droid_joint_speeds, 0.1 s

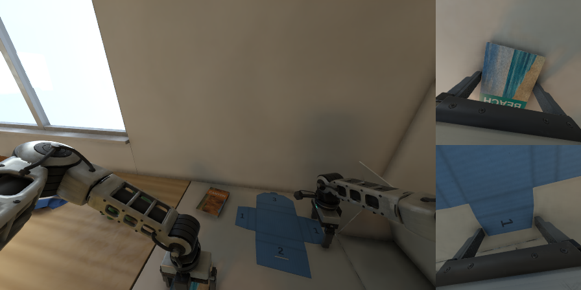R joints 82 21 -115 40 -78 68 -69, 589 -273 13, 0 -9 -100, 100 -4 0, 108. L joints 92 35 -125 119 -107 60 91, 332 136 17, 1 0 -100, 6 -100 0, 110. Torso joints 426. Base. Camera 130 19 533, 89 18 -41, 20 -98 0

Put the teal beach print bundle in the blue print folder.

[0.00, 0.00, 0.00, 0.00, 0.00, 0.00, 0.00, 0.02, 0.00, 0.00, 0.00, 0.00, 0.00, 0.00, 0.00, 0.00, 0.000, 0.000, 0.000, 0.00]
